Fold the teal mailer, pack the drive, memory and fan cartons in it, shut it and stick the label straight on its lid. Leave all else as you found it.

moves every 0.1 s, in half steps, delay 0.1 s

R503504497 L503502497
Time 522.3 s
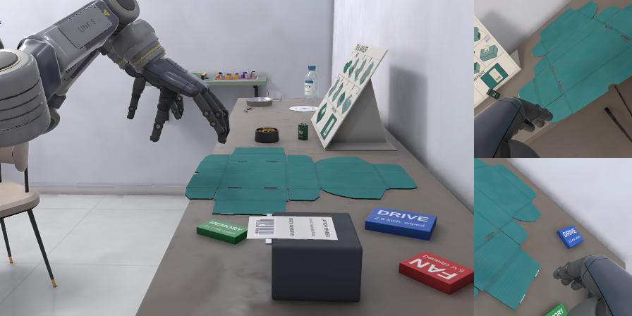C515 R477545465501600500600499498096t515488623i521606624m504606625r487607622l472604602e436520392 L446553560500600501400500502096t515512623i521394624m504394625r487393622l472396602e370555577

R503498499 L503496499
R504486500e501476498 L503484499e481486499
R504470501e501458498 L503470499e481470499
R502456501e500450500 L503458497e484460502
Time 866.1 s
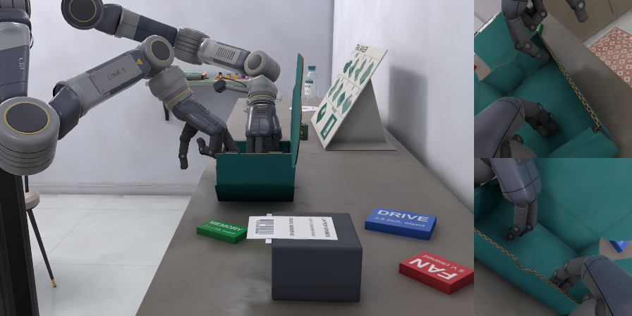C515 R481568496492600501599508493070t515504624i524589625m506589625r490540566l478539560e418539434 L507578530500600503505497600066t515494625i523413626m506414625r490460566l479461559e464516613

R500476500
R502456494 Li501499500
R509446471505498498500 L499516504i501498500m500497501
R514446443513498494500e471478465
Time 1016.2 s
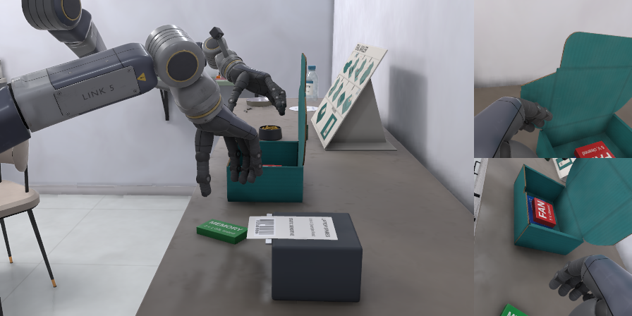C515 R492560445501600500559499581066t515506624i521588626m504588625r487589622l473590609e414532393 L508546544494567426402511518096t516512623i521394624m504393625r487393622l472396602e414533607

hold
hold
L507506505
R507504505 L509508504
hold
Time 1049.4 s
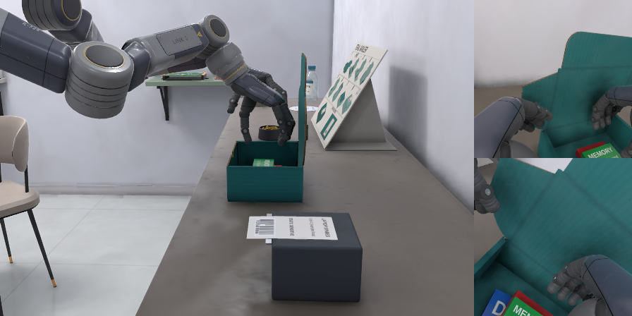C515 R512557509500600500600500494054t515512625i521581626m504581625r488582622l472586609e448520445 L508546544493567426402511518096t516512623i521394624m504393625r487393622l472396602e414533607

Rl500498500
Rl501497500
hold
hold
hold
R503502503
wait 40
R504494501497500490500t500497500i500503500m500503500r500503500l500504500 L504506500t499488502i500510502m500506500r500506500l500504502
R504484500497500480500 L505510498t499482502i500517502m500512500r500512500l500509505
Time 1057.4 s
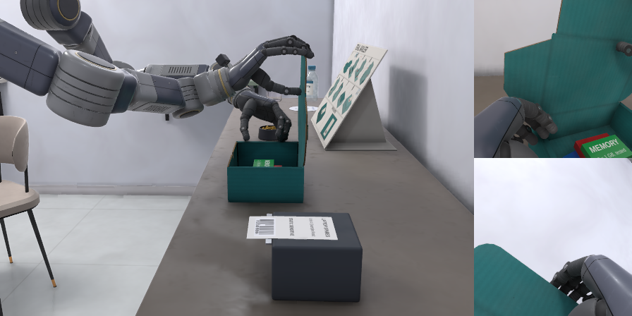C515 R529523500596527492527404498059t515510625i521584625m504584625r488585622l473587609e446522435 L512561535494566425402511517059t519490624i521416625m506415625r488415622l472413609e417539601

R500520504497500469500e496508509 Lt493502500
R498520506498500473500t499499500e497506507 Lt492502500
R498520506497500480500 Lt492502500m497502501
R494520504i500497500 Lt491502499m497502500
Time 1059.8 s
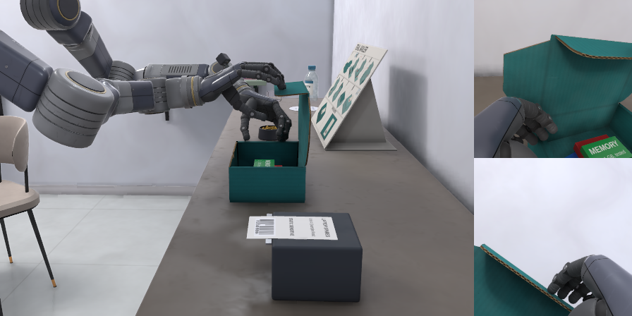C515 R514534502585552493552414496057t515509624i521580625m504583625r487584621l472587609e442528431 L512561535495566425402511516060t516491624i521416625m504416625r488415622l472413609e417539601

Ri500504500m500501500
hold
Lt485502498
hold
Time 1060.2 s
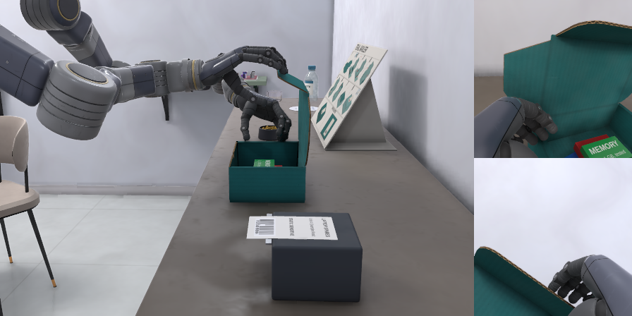C515 R515528502584553493553415496059t515509624i521583625m504584625r487585621l472587609e444525431 L512561535495566425402511516060t516491625i521416625m504416625r488415622l472413609e417539601

hold
R507506505
R509506506 Lt484501498
hold
hold
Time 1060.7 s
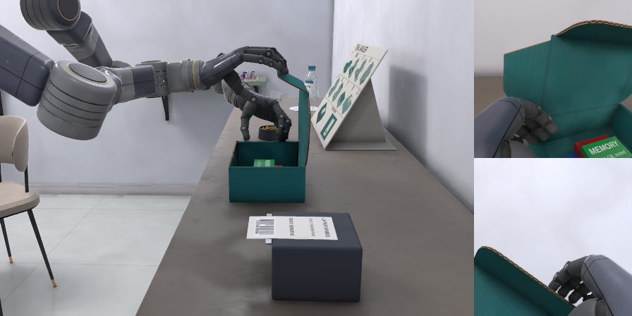C515 R515529502584553493553415496059t515509624i521583625m504584625r487585621l472587609e444525431 L512561535495566425402511516060t516491624i521416625m504416625r488415622l472413609e417539601

hold
R507494492507498505500t500505500i500494500m500495500r500495500l500494500 L503510503t484504498i500498500m499498500r500498500l500498500
R510482480516496509500 L504494506502502501500
R513476468523494513500t500505500m500495500r500495500l500495500 L510478519500500500500
R513478462528494516500t500504500i500496500m500495500r500495500l500495500 L513466531498498499500t492503498m501499499
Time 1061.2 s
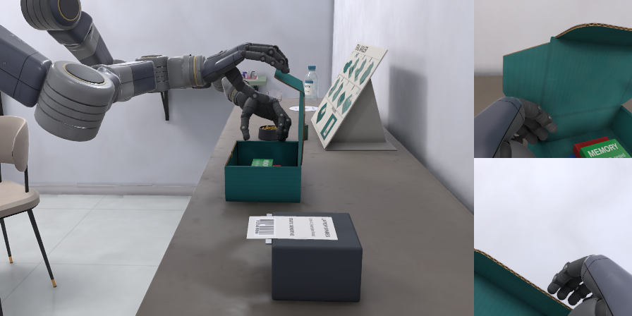C515 R516526500583556498556417492052t515513624i521579625m504580625r487581621l472582609e443525428 L512559535494566425402510517063t508492624i521414625m503414626r488414622l472411609e418538602

R510488459530494516500t500504500m500495500r500495500 L513462542498496499500t506501501m501500500
R510500459530494516500t500504500i500497500e470508441 L516466547497494501500t512499502m501500500e493474523
R512508459530492516500i500499500m500499500 L518470548495492502500t512498502e494476521
R514512460530492516500t500507499i500497500m500499500 L522472547495492502500t507498501e493480517
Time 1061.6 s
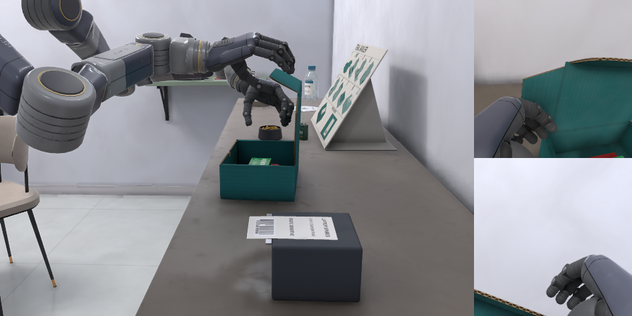C515 R517523491575565515566429477042t515517624i521575625m504575625r487575621l472577609e439527418 L514551543496565424401510514066t508495624i521414625m504414625r488413622l472411609e418534605

R514516460530494516500t500501500i500500501 L523476539493488502500
R512516459530494516500 L524478527492486503500
R513516458529494518500i500501500 L522482520491484505500
R513516458529492518500 L522484515490484503500
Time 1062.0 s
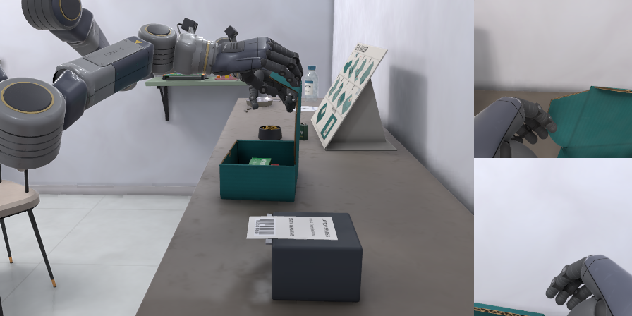C515 R519526482565567534576444466039t515520624i521574626m504574625r487575621l472577609e432530409 L519544551502561421400509504064t514493625i521414625m504414625r488413622l472411609e418532607

R512516459530492516500e456504453 L523486511490482503500t501500500
R512516459530494516500e458498453 L523488511490482503500
R514518460530494516500e461494457 L522488511490484503500
R514518460530494516500 L522488511490484504500
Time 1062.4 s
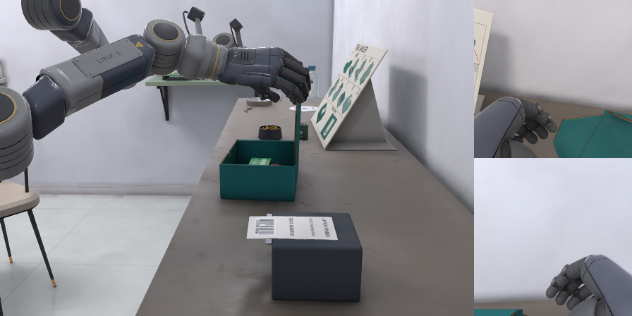C515 R521528473554565553584463460039t515520624i521574625m504574625r487575621l472577609e425530401 L523540553511555417401506491064t515493625i521414625m504414625r488413622l472411609e418531607

R512516459529494518500 L522488511491484505500
R512516459529492518500 L522488509492484503500
R515520463532492517500 L523492503492484503500
R517522468530494516500 L524496494490484503500e500484511
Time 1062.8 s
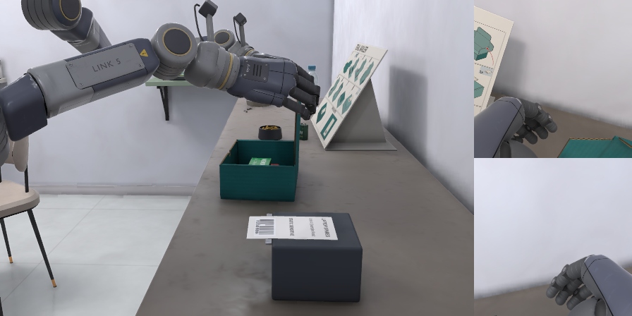C515 R522531465543557570589484458039t515520624i521574625m504574625r487575621l472577609e420528394 L527536554520550416402502478064t515493625i521414625m504414625r488413622l472411609e418530608

R518526492521496513500 L521506485e503486508
R519528516512498507500 L516516481
R515520521 L511516487
hold
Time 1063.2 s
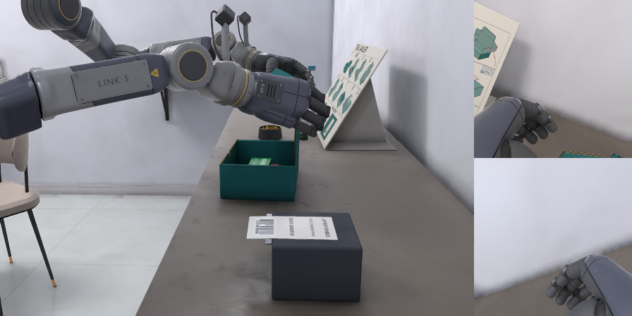C515 R525535462536547581592499460039t515520624i521574625m504574625r487575621l472577609e420525393 L531535551525547415404500472064t515493625i521414625m504414625r488413622l472411609e420529608

L503504503500498500500
hold
hold
hold
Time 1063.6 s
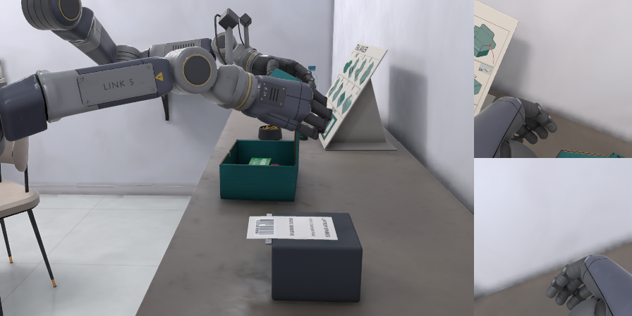C515 R526536463535547581592500460039t515520624i521574625m504574625r487575621l472577609e420526393 L531536550526547415404500471064t515493625i521414625m504414625r488413622l472411609e421529608

hold
L506506507
R501502503
L505506504
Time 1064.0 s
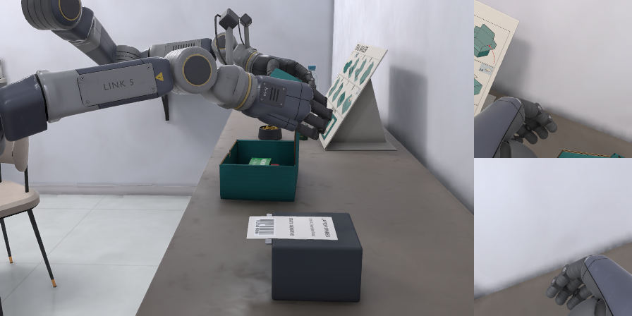C515 R526536463535547581592500460039t515520624i521574625m504574625r487575621l472577609e420526393 L532536550526547416404500471064t515493625i521414625m504414625r488413622l472411609e421529608

hold
hold
R498510516500504500500t500504500i500496500m500496500r500496500l500495500 L506510496499502502500t500497500i500505500m500504500r500504500l500505500
R491514529500510500500t500505500i500495500m500495500r500495500e480536512 L505514487t500496500i500506500m500505500l500506500
R489516534500514500500t500505500i500495500m500495500r500495500l500495500e479546520 L504516484500502500500t500496500i500506500m500505500r500505500l500505500
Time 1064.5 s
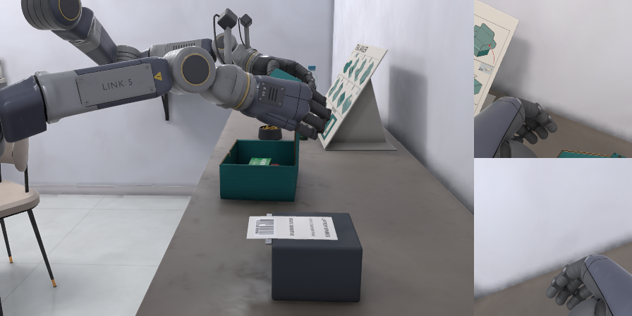C515 R525536464537547580591500459038t515520624i521573625m504573625r487574621l472576609e420527394 L532537550525547415404500471062t515492625i521415625m504415625r488414622l472413609e421529608

R489516532500514500500t500504500i500495500m500495500r500495500l500495500 L505514483500504500500t500496500i500505500m500505500r500505500l500505500
R489516532500514500500t500504500i500495500m500495500r500495500l500495500 L507514483t500496500i500505500m500505500r500505500l500505500
R491514529500514500500t500504500i500495500m500495500r500495500l500495500 L508514486500502500500t500496500i500505500m500505500r500505500l500505500
R497510518t500504500i500495500m500495500r500495500l500495500 L505512493t500496500i500504500m500505500r500505500l500505500
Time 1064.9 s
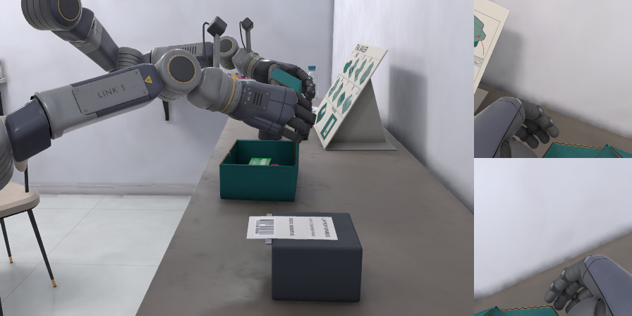C515 R522539471545547576586500449025t515526624i521566625m504566625r487567621l473569609e418537402 L532539545524547415404500473050t515487625i521423625m504422625r488421622l472421609e422530606

R501506509t500505500i500495500m500495500r500498500l500495500 L504508500t500496500i500504500m500505500r500505500l500505500
Rt500504500i500495500m500495500r500501500l500495500 Lt500496500i500504500m500505500r500506500l500505500
Rt500505500i500495500m500495500l500495500 Lt500495500i500504500m500505500r500506500l500505500
Rt499505500i500495500m500495500l500495500 Lt500495500i500504500m500505500r500506500l500505500
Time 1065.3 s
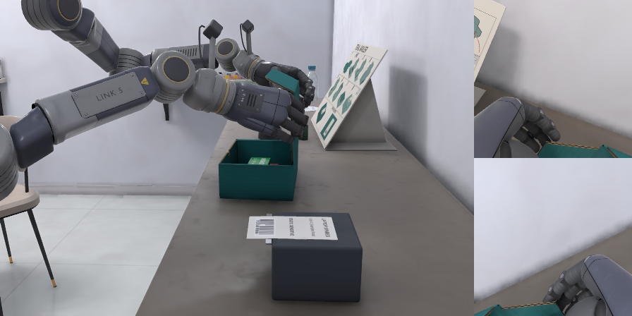C515 R521540473547547574584500446013t516532625i521560625m504560625r487563622l473562609e418540405 L532540544523547415404500474039t515482625i521428625m504428625r488427622l472427609e423531606

Rt499505500i500495500m500495500l500495500 Lt500495500i500504500m500505500r500506500l500505500
Rt500505500i500494500m500494500l500495500 Lt500494500i500504500m500505500r500506500l500505500
Rt500505500i500495500m500499500l500495500 Lt500494500i500504500m500505500r500506500l500505500
Rt501504499i500499499m500498499l500495500 Lt500494500i500504500m500505500r500506500l501505500
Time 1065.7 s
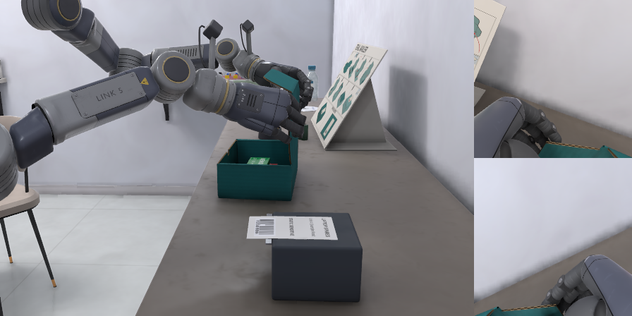C515 R521540473547547574584500446003t515537625i521554626m504555626r487565622l472556609e418540405 L532540544523547415404500474027t515476625i521433625m504435625r488435622l472433609e423531606

Rt501508497i500498498m500497498r500499500 Lt499494500i500504500m500505500r500506499l501505500
Rt501512495i500496497m500495497 Lt499494500i500504500m500505500r500501499l500505500
Rt501511496 Lt500494500i500504500m500506500l500505500
Ri499495498m500494497r500499500l500499500 Lt500494500i500505500m500506500l500505500
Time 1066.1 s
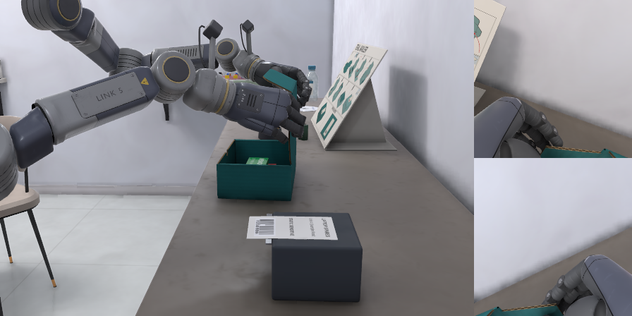C515 R521540473547547574585500447000t515539624i521553625m504555626r487564622l473551609e418540405 L532540544523547415404500474014t515469625i521439625m504441626r488441621l473440609e423531606

Lt500494500i500505500m500506500l500505500
Rr500499500 Lt500494499i500505500m500503499l500504500
Lt500499499i500505500m500501499
Li500505500
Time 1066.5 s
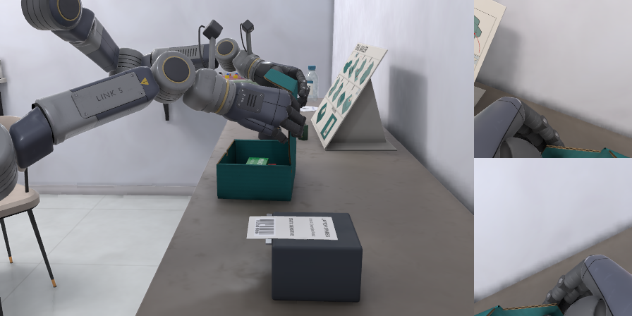C515 R521540473547547574585500447000t514539624i521553625m503555626r487563622l473550609e418540405 L532540544523547415404500474003t515463625i521444625m504446626r488440621l472446609e423531606

R503504503500502500500 L503506503t500493498i500501499m500504498l500503500
R495506507499508502500r500499500 L496508505502492501500t501488497i500502498m500505498
R485508511499514502500 L486510503502484501500t501485496i500503498m500505498r500501500
R476510516500522500500 L474512500499478502500t501487496i500504498m500506498e462494519
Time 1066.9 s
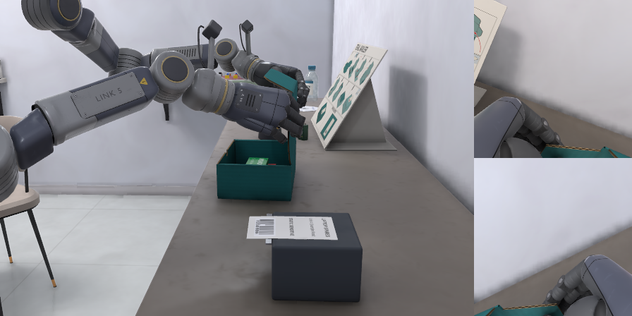C515 R521540473549547573583500444000t515539624i520553625m503555626r487562622l473550609e417542406 L531540544525547416404500471000t515462624i521447625m504445626r488439621l472449609e422530606

R473512524500528500500 L466514493499474502500t501489496i499505498m500507497
R475512531499532502500 L465514484500472500500r500502499
R477512536501532503500 L469512479499470502500m501508496
R481514542502532501500t502508498m501492497r500499500e506514545 L474512473499468502500
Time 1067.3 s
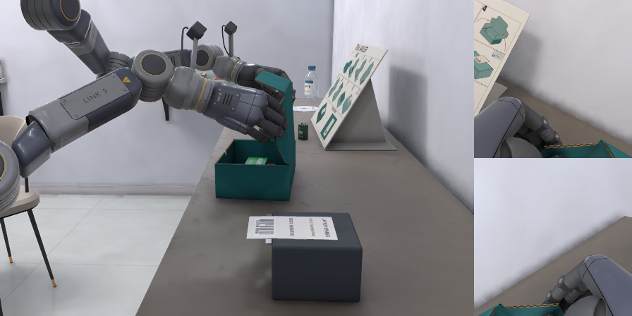C515 R515540476563548561570499429000t514541623i520553625m503556626r487562622l473550609e414549416 L524541543541547422411501454000t515459624i521446625m503444626r488440621l472450609e413536606

R486514546500532500500 L478512470499466502500
R492512548499532502500 L481510467501466503500t499491497i500505498m500506498e488570405
R495510545499532504500 L484508465501468503500e501552416
R498510542499526504500t499510496i500493498m501497498r500499500 L489508468501474503500e507534434
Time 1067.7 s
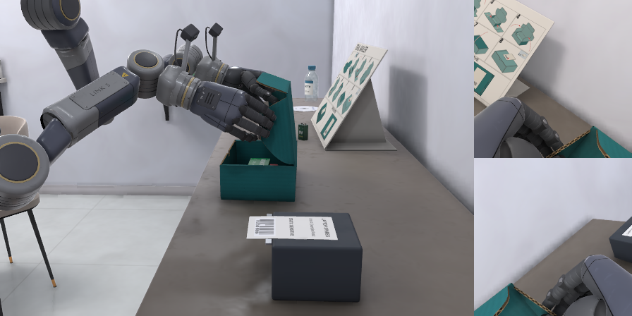C515 R511541482576547544550500413000t516539624i521555625m504553625r487561622l473550609e420550427 L519541538559548435426500433000t516460624i520445625m504446626r487441621l472450609e408553587

R502510538499518504500 L494508472501482503500
R504508527 L498508478499492502500
Rt498509497m500495498r500499500
hold
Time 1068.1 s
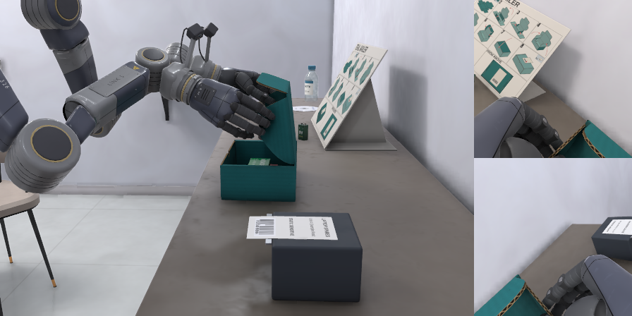C515 R511542486582549530535499406002t517539624i521558626m504555626r487560622l473550609e427547436 L517542535569549447439501421001t516460624i521442626m503445627r487441621l472450609e409558578

hold
R497512514500490506500 L493512480502504505500t498491497
R490518513495482513500t497509497r500499500 L482514474504504510500
R481526514493480519500 L475522475507510514500
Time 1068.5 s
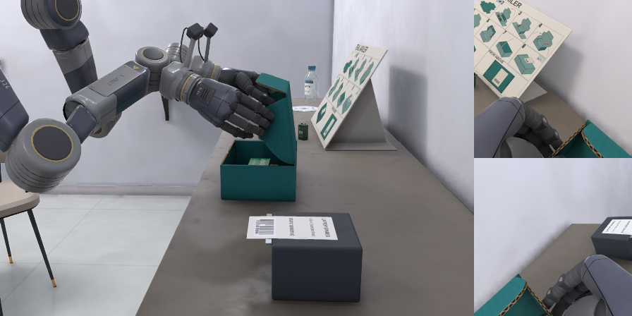C515 R510542486581550531536499407003t517539624i521558627m504555626r487559621l473550609e426547435 L517542534569550448439501420002t516460624i521442626m503445627r487441621l472450609e409558577

R476534518492480520500 L472530483512516518500
R476538518492480520500 L474536490513516520500
R480540518489482522500 L475540492513518520500e498494516
R483542517489482522500t498510496i499485495m500497498r500499500 L477546493513520520500e499492519
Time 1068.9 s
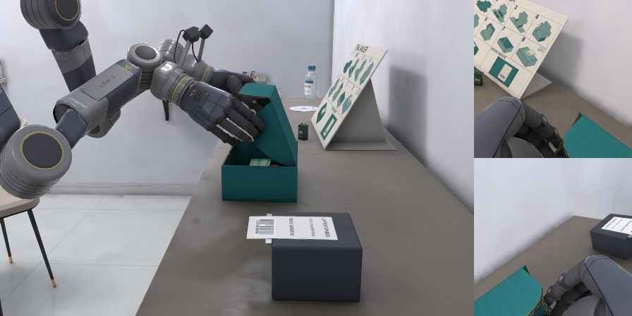C515 R504547487570562535546499411005t515538625i521562628m504554625r487559621l473550609e424549433 L510546532561561449435501424004t515460624i521438627m503445627r487441621l472450609e408558578

R486542514489482522500t498511496m500499499 L481546494516518519500e500492517
R489538513491484518500 L487542495513516516500
R494532510494486515500t498510497m500499500r500499500 L491536494509514514500t498491497i500515496m501504498
R498520510496490509500 L496526494
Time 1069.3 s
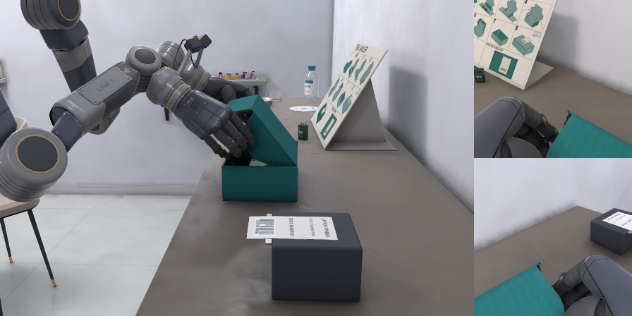C515 R500554487558573536554499416005t515537624i521562627m504551624r487558621l473550609e422550432 L505554533548573452428501430004t516461624i521437627m503447626r487441621l472450609e407556582

Rt503507498i500493498r500499500 L500516496
Rr500499500 L500512494500506504500t495490497m500502499
L500512494
Rr500499500l500499500
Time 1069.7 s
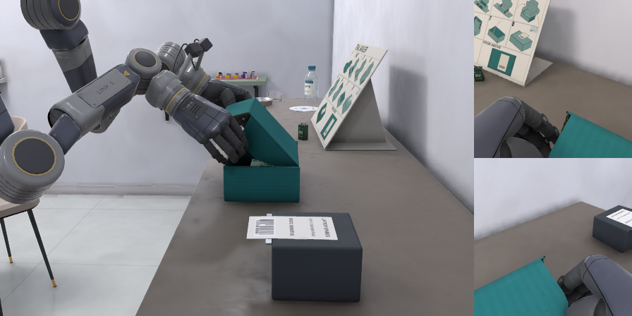C515 R499557488554576537557500418000t513543623i521552625m504552625r487557621l473550609e422550431 L504555533545576453427501432004t517461625i522437627m504448626r487441621l472450609e408556582

L500512494499504504500
R504504506
R499504502t502500499i499500499m500503500r500503500l499505501 L502512494
R491504494t502489501i500510501m500510501r500509500l498516501e485506483 L501512496
R481502493t501482502i500513501m500515502l499518501 L503512499
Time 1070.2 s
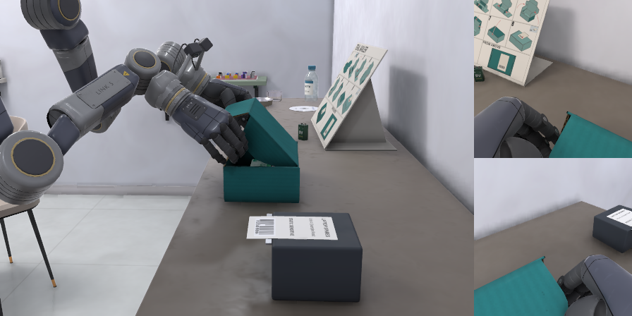C515 R498557488554576537557500418000t514543623i521552625m504553625r487556621l472551610e421551431 L504555533545576453427501432004t517461625i522437627m504447626r487441621l472450609e408556583

R474500496t501482502i500516501m500512501r500509500l501516499 L502512501
R471500497i500512500m500508500r500507500l501508499 L502510505
R470500499t500496500i500508499l501504499 L502508505i498515495m501502499
R476500501i500504499 L504508506
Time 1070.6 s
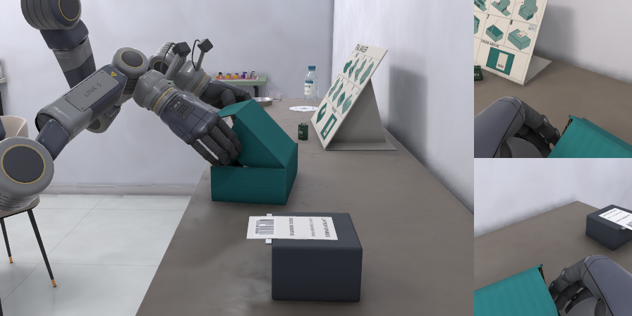C515 R492556485553576537557500418029t515525625i521570626m504568626r487568621l472570610e417552429 L504556533544576452426500433002t515461625i522440627m504448625r487441621l472450609e407556583

R483502500i500499500 L504508506
R494502500t500501500i500497501
Ri500497500 Lm500501500
Ri500498500
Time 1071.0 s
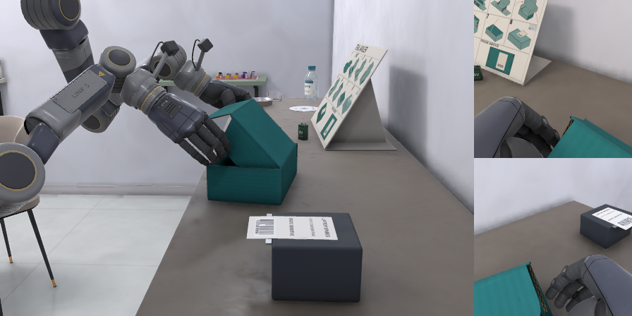C515 R487556485554576537557500418031t515524624i521571626m504569626r487570621l473572609e414554429 L504556534544576451426500433002t515462625i521442626m504448625r487441621l472450609e407556583

hold
R503502503t500496500i500503500m500504500r500504500l500504500
R504494500496492500500t500495500i500505500m500505500r500505500l500505500
R507484498490484503500i500504500
R509474495485478500500e506488470
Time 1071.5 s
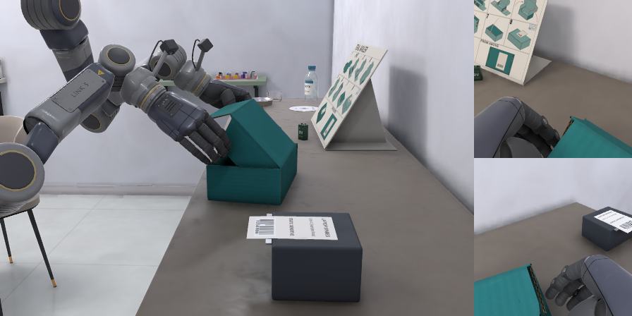C515 R487554485552577537560498420038t515521625i521573626m504573626r487574622l473576609e414554429 L504556534544576451425500433002t515462625i521442626m504448625r487441621l472450609e407556583

R509468493482472502500t500499500
R509468493482470502500
R509466493480470501500
R509464493480470501500 Lt498489496m500499500
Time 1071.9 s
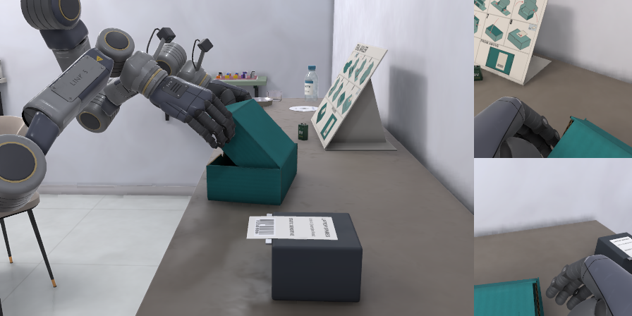C515 R488547482543582537576489436040t515520625i521574626m504574626r487575622l473577609e418550423 L504556534544576451426500433002t515462625i521442626m504448625r487441621l472450609e407556583

R511466494482470502500
R510468496482470502500
R512470498482472502500e518468466 Lt499490496i499512495m500503498
R511472504482472502500
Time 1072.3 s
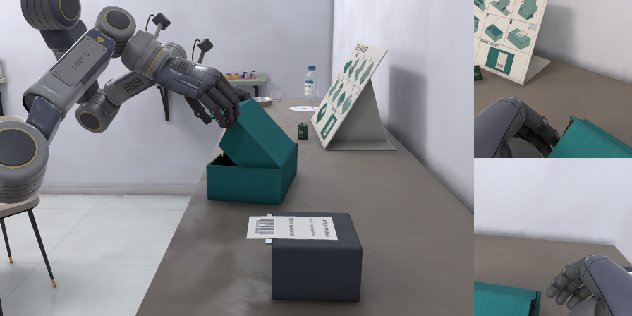C515 R489539481535588533588481457040t515520625i521574626m504574626r487575622l473577609e423544418 L504556534544576451425500433002t515462625i521442626m504447625r487441621l472450609e407556583

R513476511480470501500
R513480516480470501500
R513482520482470502500
R514486525482470502500
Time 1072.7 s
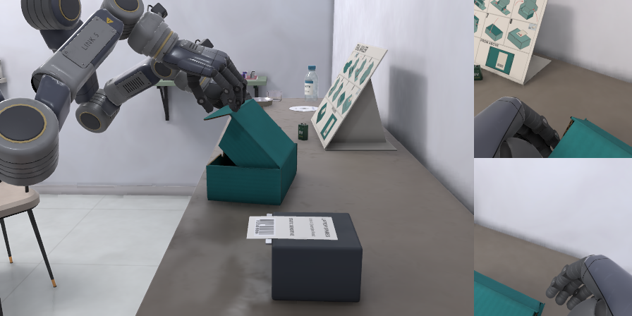C515 R491533483527592527596477481040t515519625i521574626m504574626r487575622l473577609e429536414 L504556534543576451425500433001t515462624i520444626m504449624r487441621l472450609e407556583

R516488530482472502500
R516490535482472502500
R516492535482470502500e522462494
R516492536482470502500
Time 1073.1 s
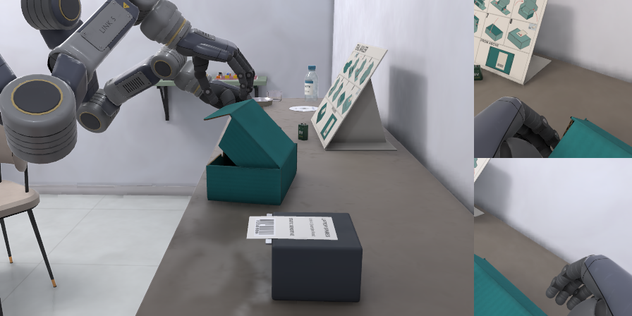C515 R494530489521596519597478506040t515519625i521574626m504574626r487575622l473577609e436529415 L504556534543576451425500433001t515462624i520444625m504449624r487441621l472450609e407556583

R516492536482470502500
R521498540482470502500
R524506542482472502500
R529522542489482500500
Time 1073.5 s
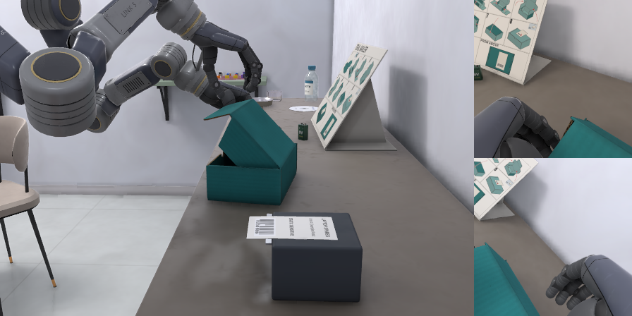C515 R497529496516598509593482531040t515519625i521574626m504574626r487575622l473577609e442521418 L504556534543576451425500433001t515462624i520444625m504449624r487441621l472450609e407556583

R528534537496492500500 Lt497489497i500511496m500501500
R520526521
R510510508
R504504501500500500500
